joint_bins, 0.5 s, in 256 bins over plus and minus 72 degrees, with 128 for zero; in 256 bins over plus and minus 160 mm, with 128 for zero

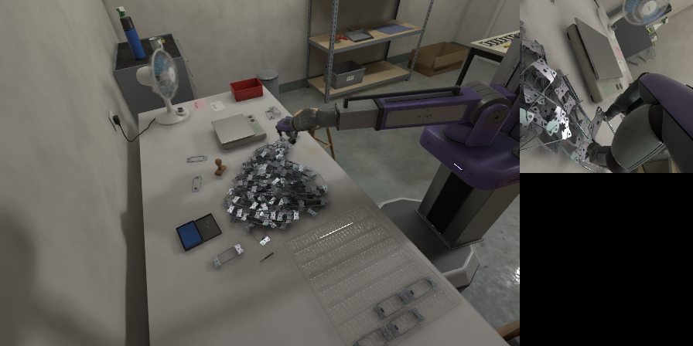R joints 15 88 115 -48 -63 45, 672 -306 114, -16 -36 -92, 60 -77 20, 14, tips 15 23 122, 15 71 123, 7 32 72, -8 29 64, -17 31 57. Torso joints 554. Base. Camera 964 644 819, -12 -73 -68, -97 24 -9

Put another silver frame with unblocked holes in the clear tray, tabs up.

134 135 133 149 129 117 0 128 125 129 128 131 129 128 128 128 128 128 128 128 128 128 128 128 128 128
